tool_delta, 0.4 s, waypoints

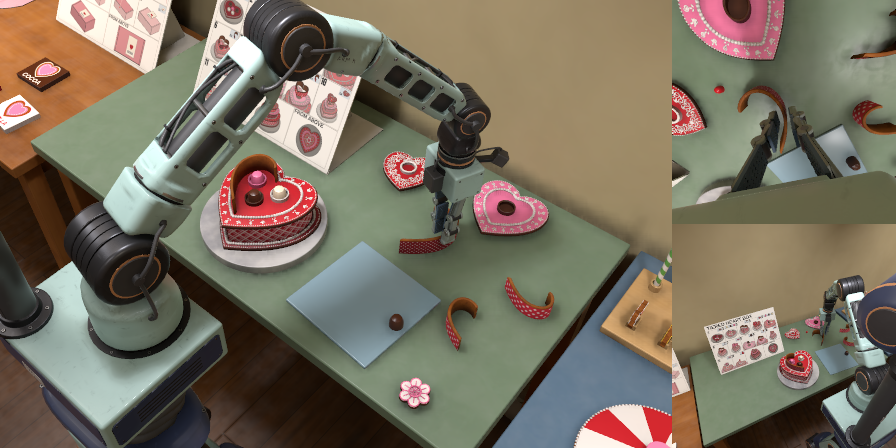R 196 1014 903, -1 100 0, 44 0 -90, 19. Base. Camera 1074, 0 74 67, 100 1 0

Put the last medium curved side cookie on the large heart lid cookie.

R499500519500500500500 B500500500
